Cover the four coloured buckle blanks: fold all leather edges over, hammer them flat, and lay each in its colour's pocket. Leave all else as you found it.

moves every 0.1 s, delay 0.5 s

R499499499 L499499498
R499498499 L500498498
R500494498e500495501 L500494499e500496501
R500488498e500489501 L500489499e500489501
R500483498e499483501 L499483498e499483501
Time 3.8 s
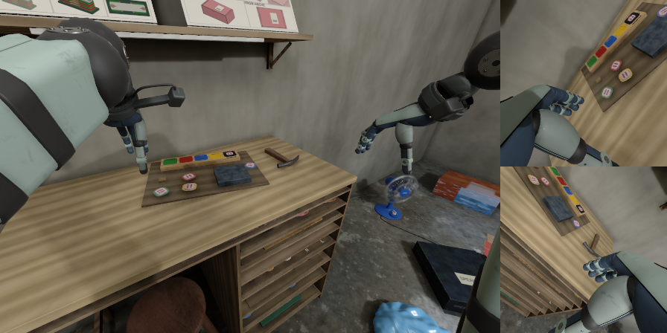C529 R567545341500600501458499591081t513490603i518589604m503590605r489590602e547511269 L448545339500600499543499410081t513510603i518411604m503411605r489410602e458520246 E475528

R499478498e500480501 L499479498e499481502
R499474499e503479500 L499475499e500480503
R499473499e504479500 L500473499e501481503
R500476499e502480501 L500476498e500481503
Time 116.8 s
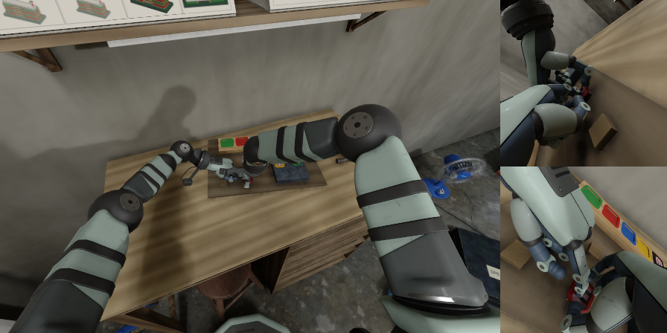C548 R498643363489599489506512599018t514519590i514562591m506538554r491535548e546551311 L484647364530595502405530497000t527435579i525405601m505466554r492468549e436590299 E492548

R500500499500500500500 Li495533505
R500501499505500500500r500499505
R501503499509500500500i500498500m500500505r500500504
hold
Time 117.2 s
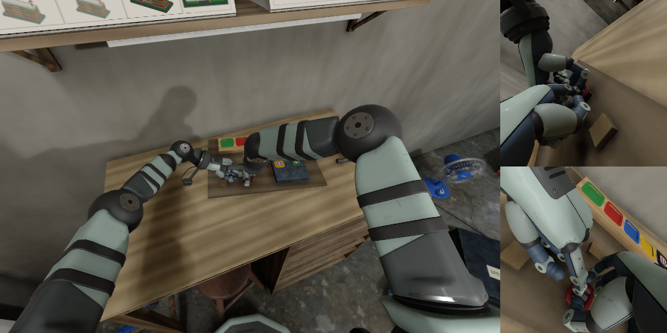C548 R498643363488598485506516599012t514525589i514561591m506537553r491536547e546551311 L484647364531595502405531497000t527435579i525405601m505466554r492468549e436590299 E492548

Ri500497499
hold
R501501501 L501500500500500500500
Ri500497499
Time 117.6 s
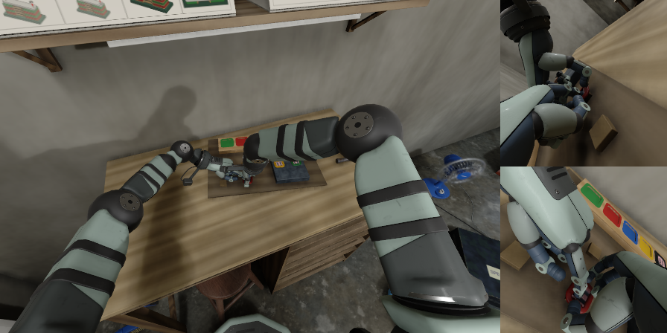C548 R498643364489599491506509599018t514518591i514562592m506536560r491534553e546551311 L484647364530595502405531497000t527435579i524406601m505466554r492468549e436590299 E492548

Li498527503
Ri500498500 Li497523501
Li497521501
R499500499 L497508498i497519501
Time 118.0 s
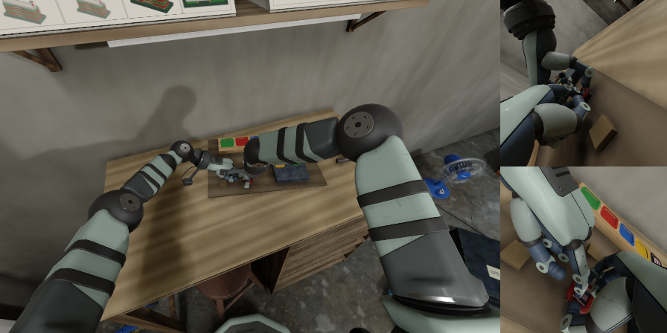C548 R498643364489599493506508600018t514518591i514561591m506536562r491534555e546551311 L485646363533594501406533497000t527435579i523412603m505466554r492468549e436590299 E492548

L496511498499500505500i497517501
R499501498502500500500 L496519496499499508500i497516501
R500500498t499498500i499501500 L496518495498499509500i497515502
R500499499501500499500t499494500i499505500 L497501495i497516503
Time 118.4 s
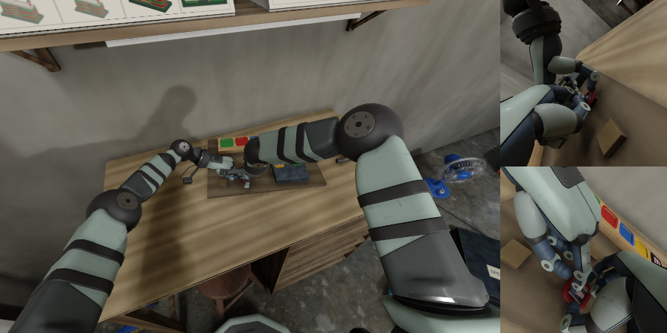C548 R498643363489599493506508600018t514518591i514560592m506536562r491534555e545551311 L485645364533594502406533497000t527435579i524419605m505466554r492468549e435589298 E492548

R500497500i499505499 L498486497i498516503
R500493500i499506499 L494480498i500515502
R500489498i500503500 L486481496501500503500i501499500
R500487497i500501500 L473487494i502488498
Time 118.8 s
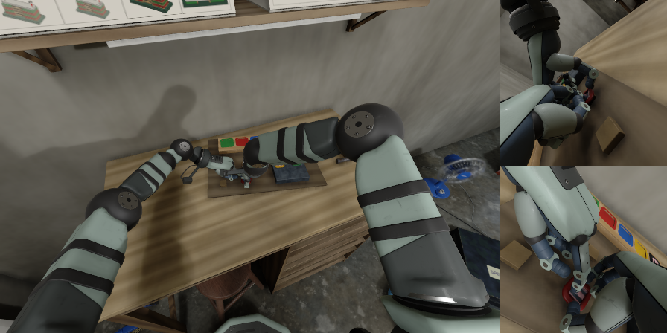C548 R498643364489599495506506600019t514517591i514562592m506536562r491534555e546551311 L484646364529596501404529497000t527435579i522412604m505466554r492468549e436588299 E492548

R501489498 L469493494i502487497
L480498496i502488497
Li501492497
Li501493498
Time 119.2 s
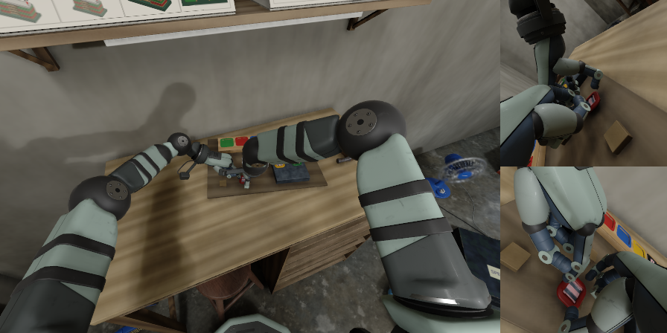C548 R498640362489599495506506600027t513512591i513567591m506536562r491534555e546548308 L481640362525597500403525496000t527435580i522427606m505466554r492468549e432577298 E492548

hold
hold
hold
R500499499
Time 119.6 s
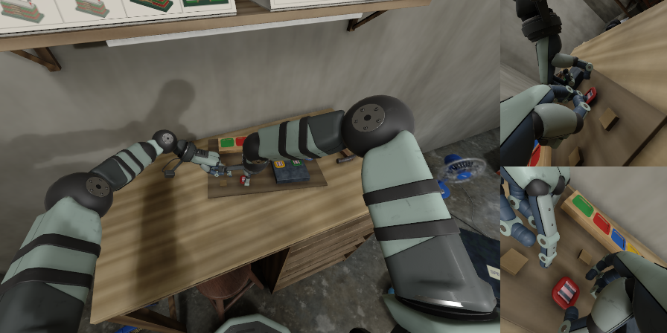C548 R498638362490599495506506600027t513512591i513567591m506536562r491534555e547547308 L473638361524597501403524496000t527435579i524412603m505466554r492468549e428576297 E492548

hold
hold
R497506499502501494500t500501500i500499500
R493512498504502489500
R492513498503502492500
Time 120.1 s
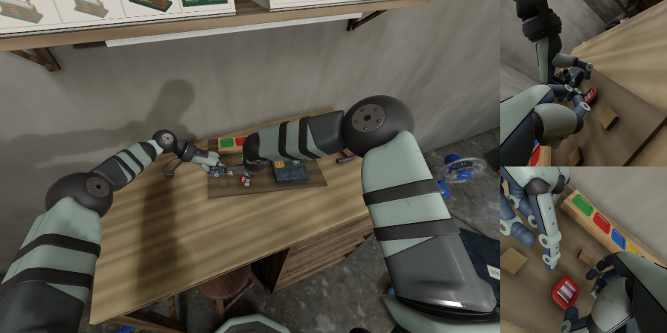C548 R498638362490599495506506600027t513512591i513567591m506536562r491534555e546547308 L472638361524597501403524496000t527435579i524407602m505466554r492468549e428576297 E492548

R496510499501501497500i500499500
R501505499
hold
hold
hold
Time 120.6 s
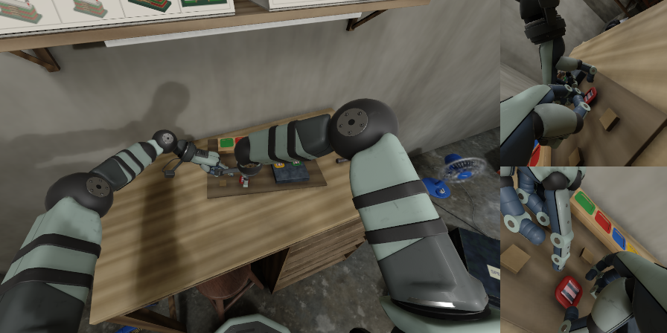C548 R496642362499600498508502600026t513513591i513567591m506536562r491534555e537550308 L473638361524597501403524496000t527435579i524407602m505466554r492468549e428576297 E492548

Rt500503500i500497500
Rt501506500i501493500
Rt501509500i501490500
Rt501509500i501489500
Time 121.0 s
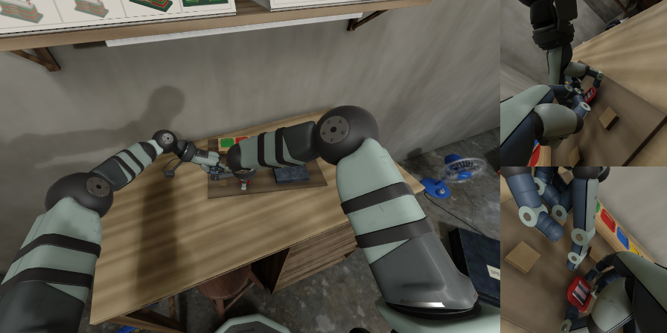C548 R496643362500600498509502600025t513513591i513566591m506536562r491534555e536551308 L472638361524597501403524496000t527435579i524407602m505466554r492468549e428576297 E492548

Rt500505500i500499500
Rt499498499i500498499
Rt500501497i501495497m500500498r500500498
Rt500502498i501493497m500500497
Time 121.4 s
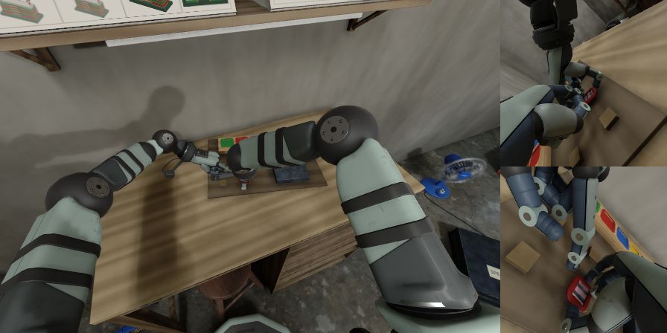C548 R496643362500600498509502600018t514518591i514560591m506536562r491534555e537551308 L473638361524597501403524496000t527435579i524407602m505466554r492468549e428576297 E492548

Ri501495498r500500498
Rt500507498i501493498m500500497r500500498
Rm500500497r500500498
Rr500500498
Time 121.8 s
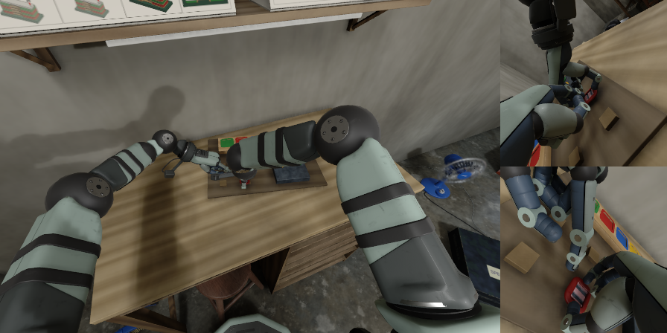C548 R496643363500600498509502600018t513517591i514559592m506536562r491534555e537551308 L472638361524597501403524496000t527435579i524407602m505466554r492468549e428576297 E492548

Rm500500497r500500498
R501498499
R501494499m500500497r500500498
R501491500
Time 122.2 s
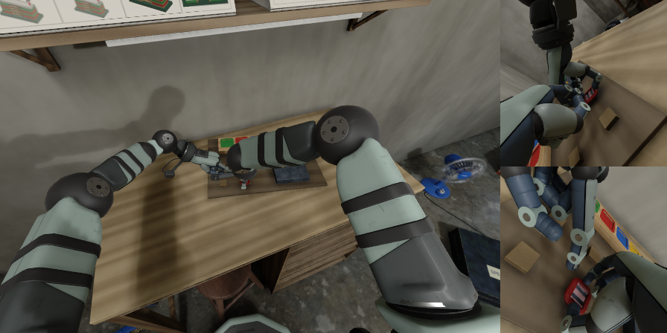C548 R496643362500600498509502600018t514517591i514559591m506536559r491534553e537551308 L473638361524597501403524496000t527435579i524407602m505466554r492468549e428576297 E492548

R500488499m500501498r500501498
R505485499500499500500
R514483500500498500500
R527485502500496500500r500501498
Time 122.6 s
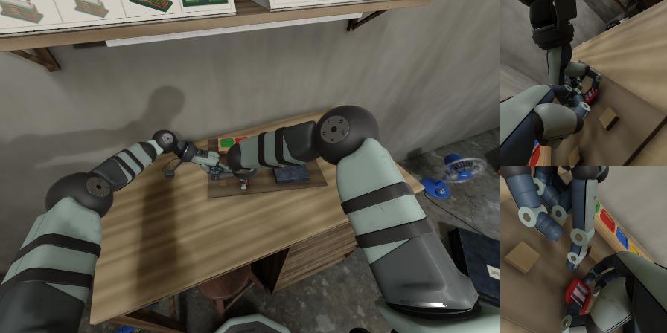C548 R496642362500600498509502600018t514517591i514559592m506536555r491534550e537550308 L473638361524597501403524496000t527435579i524407602m505466554r492468549e428576297 E492548

R539492503500494500500
R546497504500493500500
R549499504500493501500
R549500504500493501500e548500496
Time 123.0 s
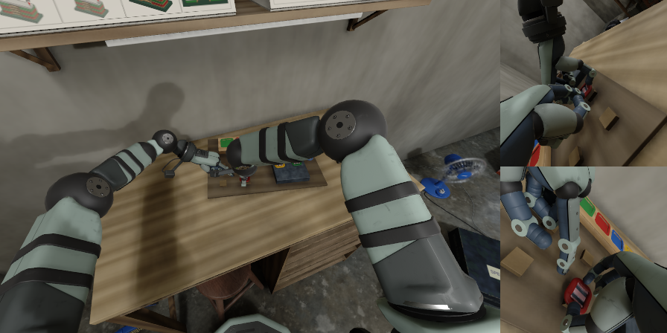C548 R498637362500600498508502600018t514517591i514559592m506537553r491535548e540545307 L473638361524597501403524496000t527435579i524407602m505466554r492468549e428576297 E492548

R548500504500492500500e546503494
R545500504500492500500
R541500504500494500500
R536501502500496500500
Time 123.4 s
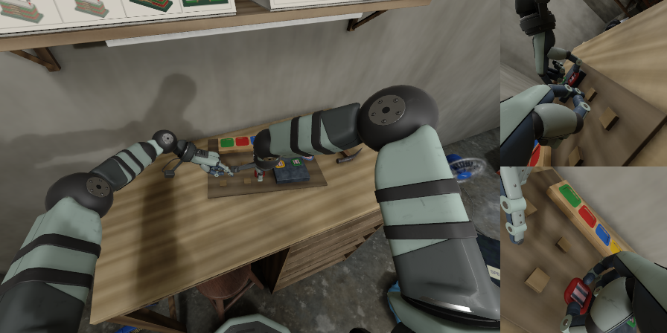C548 R514634364500600498499502600018t514517591i514559592m506537553r491536547e557541306 L472638361524597501403524496000t527435579i524407602m505466554r492468549e428576297 E492548

R530501502500496500500
R520501501500497500500
R509500500
hold
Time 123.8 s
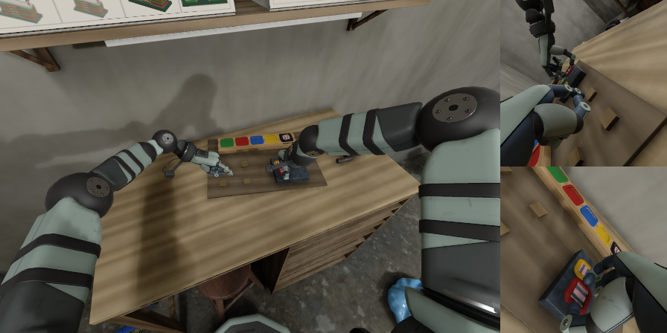C548 R536635366500600498487502599018t514518591i514559592m506537553r491536547e575542302 L472638361524597501403524496000t527435579i524407602m505466554r492468549e427576297 E492548

hold
hold
hold
hold
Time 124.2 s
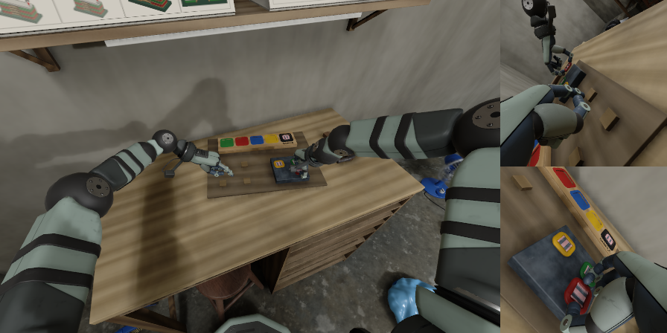C548 R544636367500600498483502599018t514518591i514559592m506537553r491536547e582543300 L472638361524597501403524496000t527435579i524407602m505466554r492468549e427576297 E492548

R499499499
hold
hold
hold
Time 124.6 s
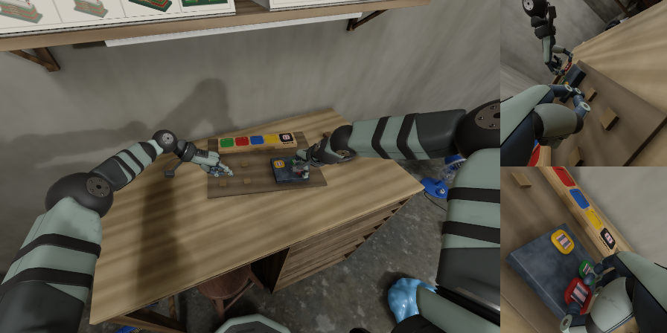C548 R545635367500600498484502599018t514518591i514559592m506537553r491536547e582543300 L472638361524597501403524496000t527435579i524407602m505466554r492468549e427576297 E492548

R501502499500505500500
R501505500500509500500
R500506500501507500500
R500506499
hold
R500501499t501504498i501494498
Rt500501499i500498499
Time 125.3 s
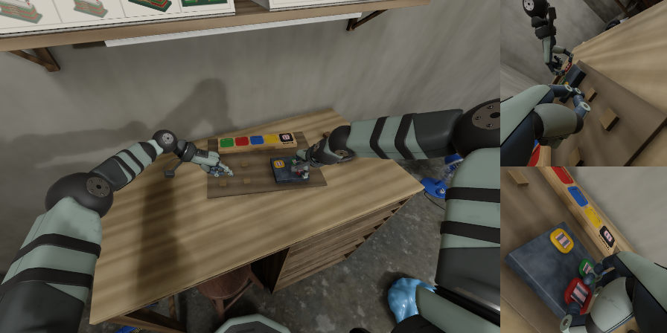C548 R545637368500600498491502600018t514518591i514559592m506537553r491536547e581543301 L472638361524597501403524496000t527435579i524407602m505466554r492468549e427576297 E492548

Rt500499500i500501500
hold
Rt499498500i500501500
Rt499497500i499504500m500499503r500499502
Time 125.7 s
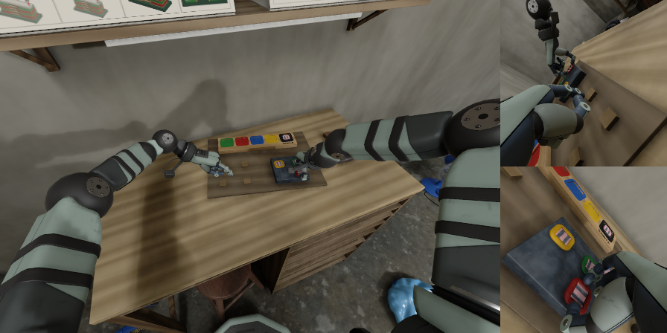C548 R545639368500600499492501600018t514518591i514559592m506537553r491536547e580544301 L472638361524597501403524496000t527435579i524407602m505466554r492468549e427576297 E492548

Rt498495500i499507500m500500505r500499504
Rt499496500m500500505r500500505
Rt500498500m500500505r500499505
Rm500500504r500499504
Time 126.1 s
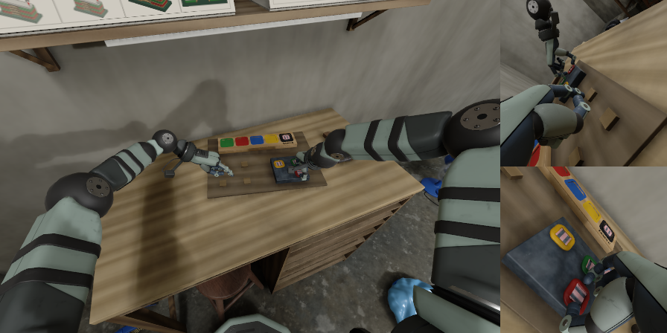C548 R545639368500600499492501600020t514516591i514560592m506537553r491536547e580544301 L472638361524597501403524496000t527435579i524407602m505466554r492468549e427576297 E492548

Rm500500504r500499503
Rr500499502
hold
Rr500500501
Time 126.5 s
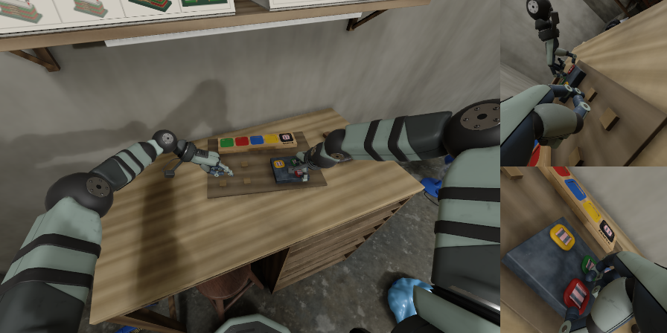C548 R545639368500600499492501600027t513512591i513567592m506537559r491535552e580544301 L472638361524597501403524496000t527435579i524407602m505466554r492468549e427576297 E492548

hold
L502499497500499500500
R500495499 L507497492501491500500
R500491498 L510495486501482500500
R500487498 L511494482501476499500
R500484499 L513495480501474499500e510451491
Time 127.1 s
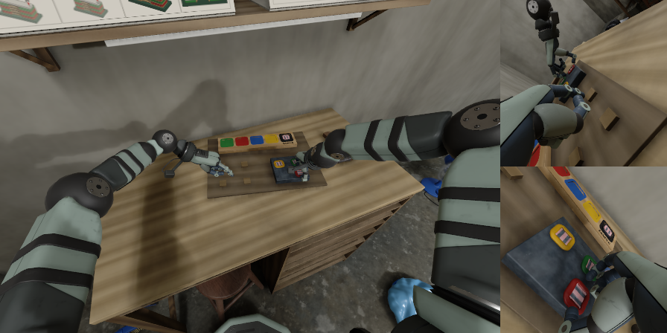C548 R545639368500600499492501600027t513512591i513567592m506537562r491534555e580544301 L472638361524597501403524496000t527435579i524407602m505466554r492468549e427576297 E492548

R503487506500503500500 L513497481500474500500
R508493516499507500500 L511499483500474500500
R511499524499510500500 L511501484501474500500
R513500530500512499500 L511500484501473500500
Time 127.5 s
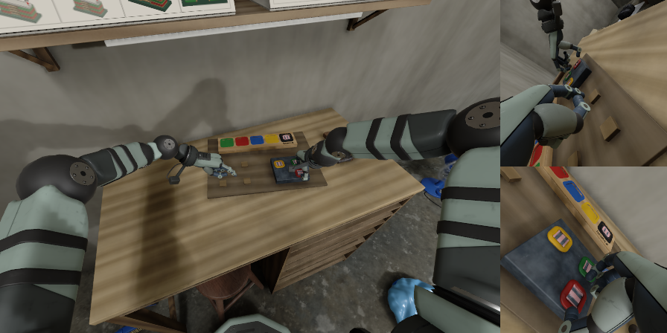C548 R545635368500600499492501600027t513512591i513567592m506537562r491534555e580542300 L477637356524597508408525471000t527435579i524407602m505466554r492468549e427558295 E492548

R515500531501514499500 L511500484501474500500
R515500530501515500500 L512500484501474500500
R514502528500513500500 L513501484501473500500
R512504525500511500500 L513502483501473500500
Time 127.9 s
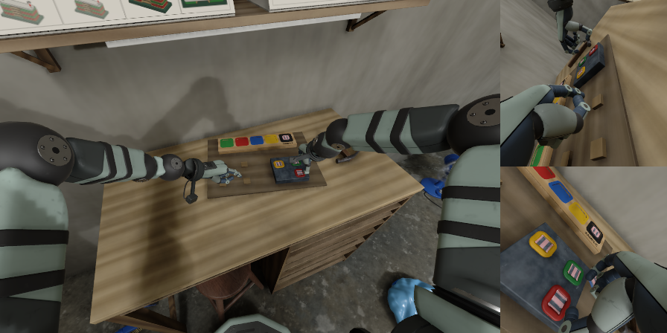C548 R549633375500600498503502600027t513512591i513567592m506537562r491534555e578542302 L481637350518597517425525438000t527435579i524407602m505466554r492468549e433543291 E492548

R510507520500509500500 L513504482501474500500
R508508516501507500500 L513506482501474500500
R505506510501504499500 L510504487501481500500
L504501494501491500500
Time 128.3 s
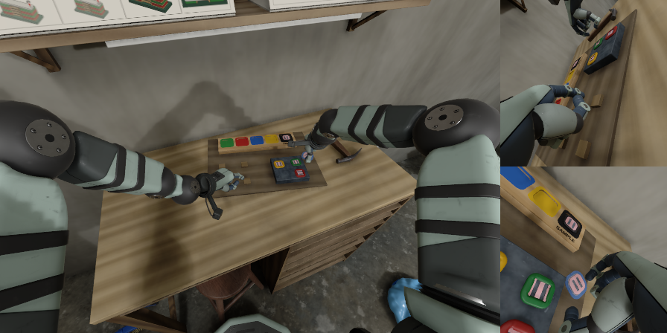C548 R554633387499600498521502598027t513512591i513567592m506537562r491534555e571548307 L485637344511597523451525417000t527435579i524407602m505466554r492468549e442536288 E492548

hold
hold
hold
hold
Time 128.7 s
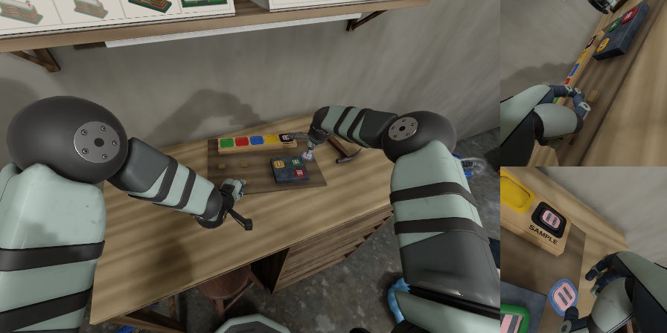C548 R558637395499600498531502595027t513512591i513567592m506537562r491534555e565555310 L490639338502596527482526405000t527435579i524407602m505466554r492468549e459536287 E492548

hold
R500499498
R500499498 L499500499
hold
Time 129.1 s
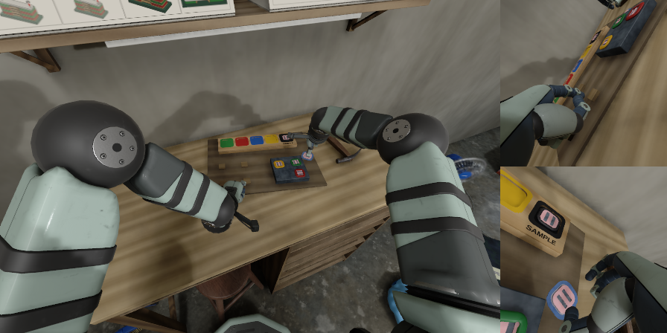C548 R558636395500600499531501595027t513512591i513567592m506537562r491534555e565555311 L490639338502596527483527405000t527435579i524407602m505466554r492468549e460536287 E492548

hold
R500507498500505500500t500501500i500499500
R500514498500509500500
R500518498500509500500t500504499i500496499m500500499r500500499
R500516498500507500500t500501500i500499500m499500500r501500500
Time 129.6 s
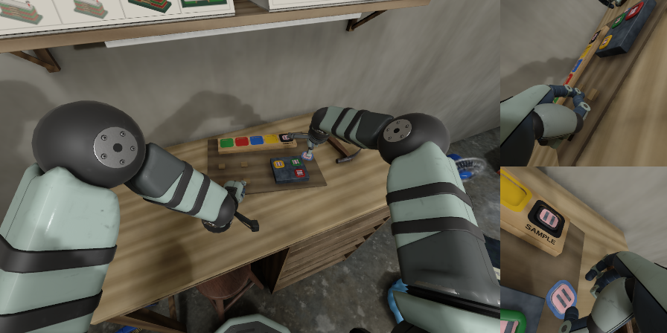C548 R558637394500600499531501595027t513512591i513567592m506537562r491534555e565555310 L490640338501596527483527405000t527435579i524407602m505466554r492468549e460537288 E492548

R500513498t500501500i500499500
R499508499t500503499i500497499m500500499r500500499
R499504498t501500500i500499500m501500500r500500501
Rt500501500i500498500r499500500
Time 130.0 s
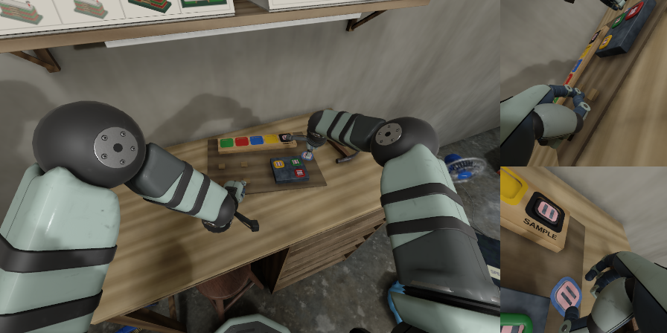C548 R558642394499600498540502592025t513513591i513565592m506537562r491534555e562559312 L490640338501596527483527405000t527435579i524407602m505466554r492468549e460537287 E492548

Rt500499500i499501501m500500501r500500501
Rt500501500i500500501
Rt501504500i501496501
Rt501507500i501493501
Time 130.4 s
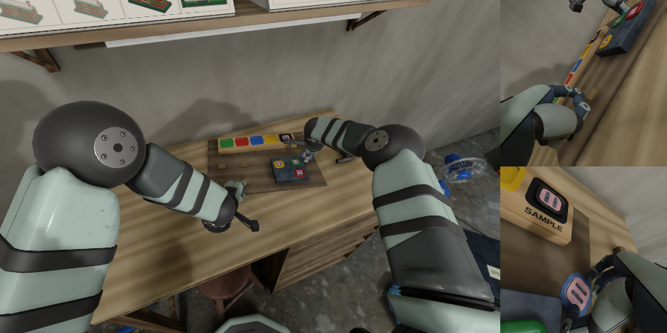C548 R559645395499600499543501590021t513516590i514563590m505537562r492534555e561562313 L490640338501596527483527405000t527435579i524407602m505466554r492468549e460537288 E492548

Rt501510500i501490501
Rt500501500i499501501
R499502498t500503498i500498499m500500498r500500498
Rt501506497i501496498m500500497
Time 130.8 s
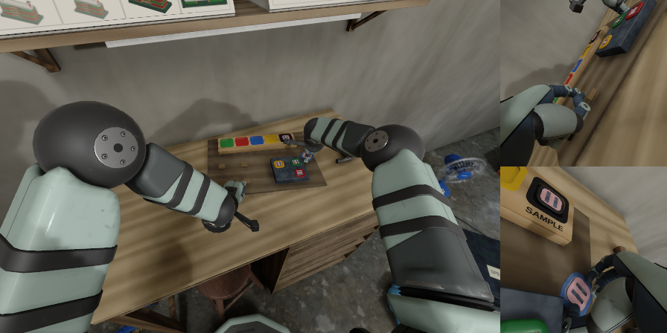C548 R559645395499600499543501590021t513516590i514562590m505537563r492534556e561562313 L490640338501596527483527405000t527435579i524407602m505466554r492468549e460537288 E492548

Rt501505498i501497499r500500497
Ri501496499m500500497
Rt500506498i500495499m500500497r500500498
Rr500500498
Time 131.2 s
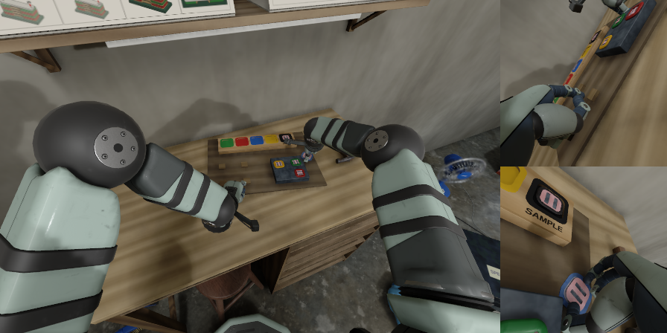C548 R559645395499600499543501590018t513517591i514559591m505537562r492534555e561562313 L490640338501596527483527405000t527435579i524407602m505466554r492468549e460537288 E492548

Rm500500497r500500498
hold
Rm500500498r500500498
R500497498m500500498r500500498
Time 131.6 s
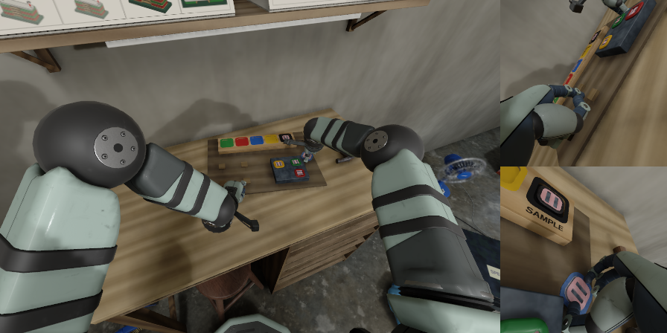C548 R559645395499600499543501590018t514518591i514560590m505537558r492534552e561562313 L490640338501596527483527405000t527435579i524407602m505466554r492468549e460537288 E492548

R500493498
R500489499t501506498i501493498m500501498r500501498
R498486498
R494480495
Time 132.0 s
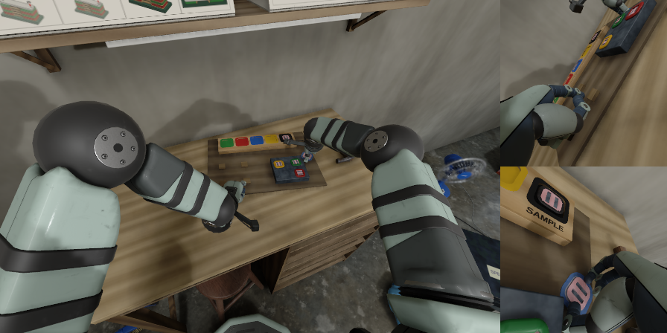C548 R559645395499600499543501590018t513518591i514560590m505537555r492534550e561562313 L490640338501596527483527405000t527435579i524407602m505466554r492468549e460537288 E492548

R489475493500499500500e501486496 L499500498e493504504
R485481491500490500500t500507498r500501499 L499501498e489506505
R483490490500479500500 Le490506505
R479497488500474500500 L499501498
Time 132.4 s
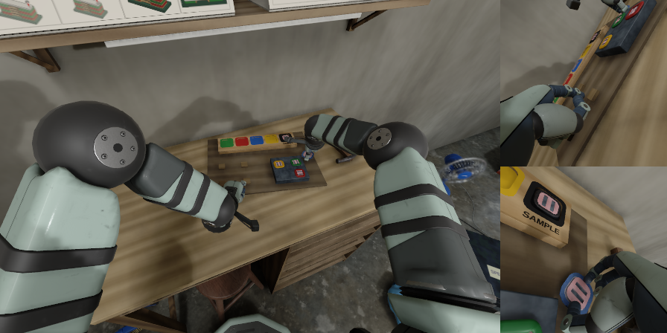C548 R559642394499600498542502591018t514518591i514560591m505538553r492535548e562560312 L490640338501596527483527405000t527435579i524407602m505466554r492468549e460537287 E492548

R475498485500473500500
R471499483500472500500 L499501498
R470499483500472501500
R470499483500473501500 L499500498
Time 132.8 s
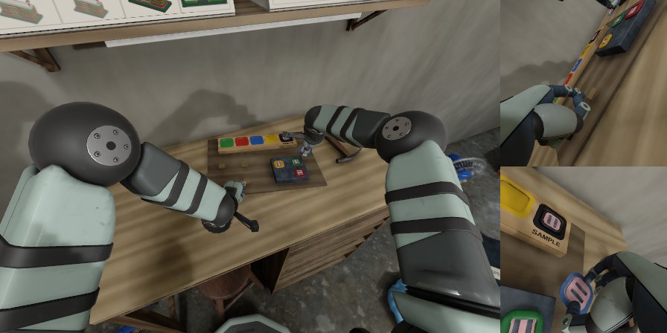C548 R553635391499600498529502596018t514518591i514560591m505538553r492536547e566553310 L490640338502596527483527405000t527435579i524407602m505466554r492468549e458538289 E492548

R470499483500473500500 L499501498
R470499483500473500500
R470499483500472501500
R470499483500473501500 L499500499
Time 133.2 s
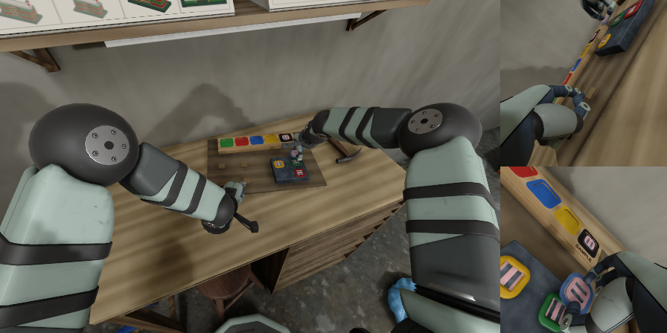C548 R540635385500600498484502599018t514518591i514560591m505538553r492536547e570549307 L490640338502596527483527405000t527435579i524407602m505466554r492468549e457538289 E492548

R471499483499473500500 L500501498
R472500484499473500500
R473500485500472501500 L499500498
R472500484500473501500
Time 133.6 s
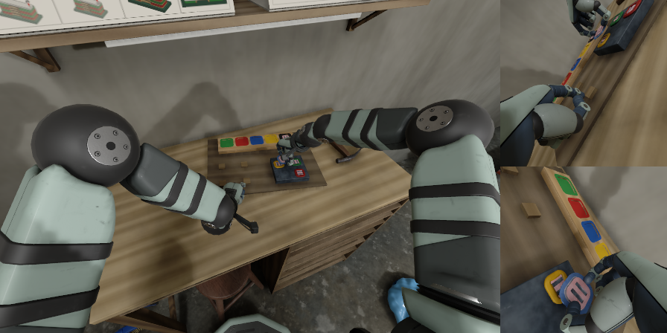C548 R529635379501600499451501587018t514518591i514560591m505538553r492536547e570547306 L490641337501596527483527405000t527435579i524407602m505466554r492468549e457539289 E492548

R469500483500473500500 L499500498
R468501482500473500500 L499501498
R469502482500473501500
R472502485500476501500
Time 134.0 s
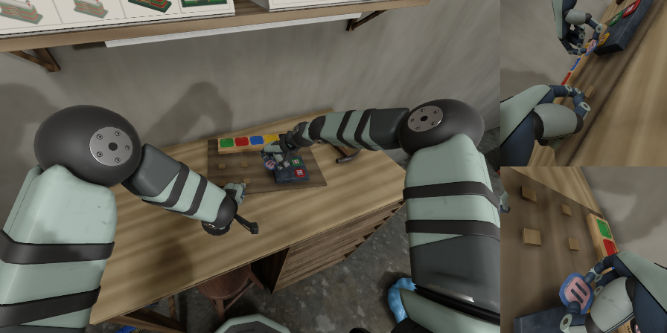C548 R517635373502600499421502561018t514518591i514560591m505538553r492536547e567548308 L490641337501596527483527405000t527435579i524407602m505466554r492468549e457539289 E492548

R477502487500479500500 L500500499
R486501492500487500500
R495500496 L500500498
hold
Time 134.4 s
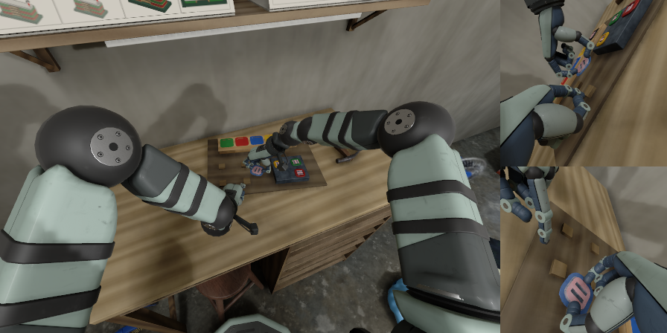C548 R504636366502600500403502525018t514518591i514560591m505538553r492536547e560550310 L490642337501596527483527405000t527435579i524407602m505466554r492468549e458539290 E492548

hold
R500507499500497500500 L500500501
R500514500500493500500 L500501504
R500516500500494500500 L500501505
